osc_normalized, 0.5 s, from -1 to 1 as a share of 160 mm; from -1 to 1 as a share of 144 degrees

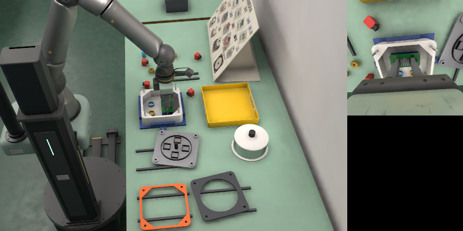R -31 -427 847, 0 0 -100, -100 -1 0, 30. Base. Camera -1079 -398 1912, 67 -3 -74, -8 -100 -3

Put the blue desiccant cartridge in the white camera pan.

[0.200, 0.043, 0.318, -0.001, 0.000, 0.000, 0.34, 0.000, 0.000, 0.000]
